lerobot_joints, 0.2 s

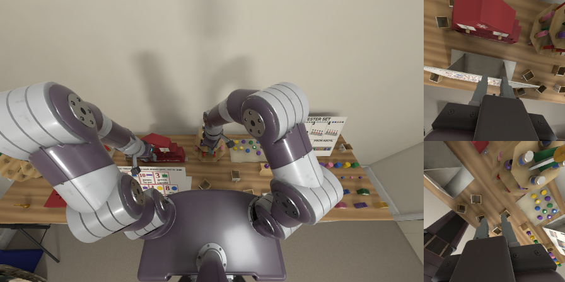R joints -31 8 33 101 0 38 -29, 359 -6 336, 0 0 -100, 87 -49 0, 30. L joints 27 -2 26 132 19 16 -44, 307 291 334, 17 -1 -98, 0 -100 1, 30. Torso joints 875. Base. Head 0 57. Camera 12 1 938, 54 0 -84, 0 -100 0
{"right_j1.pos": -31.4, "right_j2.pos": 8.1, "right_j3.pos": 33.3, "right_j4.pos": 100.6, "right_j5.pos": 0.1, "right_j6.pos": 37.6, "right_j7.pos": -29.1, "right_grip.pos": 32, "left_j1.pos": 26.7, "left_j2.pos": -2.2, "left_j3.pos": 26.3, "left_j4.pos": 132.1, "left_j5.pos": 18.6, "left_j6.pos": 15.8, "left_j7.pos": -44.2, "left_grip.pos": 32, "t1.pos": 875.2, "forward.pos": 0.0, "left.pos": 0.0, "turn_left.pos": 0.0, "pan.pos": -0.1, "tilt.pos": 57.0}

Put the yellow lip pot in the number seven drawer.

{"right_j1.pos": -31.5, "right_j2.pos": 8.1, "right_j3.pos": 33.3, "right_j4.pos": 100.6, "right_j5.pos": 0.1, "right_j6.pos": 37.6, "right_j7.pos": -28.9, "right_grip.pos": 32, "left_j1.pos": 26.8, "left_j2.pos": -2.2, "left_j3.pos": 26.3, "left_j4.pos": 132.1, "left_j5.pos": 18.7, "left_j6.pos": 15.8, "left_j7.pos": -44.5, "left_grip.pos": 32, "t1.pos": 875.2, "forward.pos": 26.3, "left.pos": -53.4, "turn_left.pos": -0.1, "pan.pos": -0.1, "tilt.pos": 57.0}
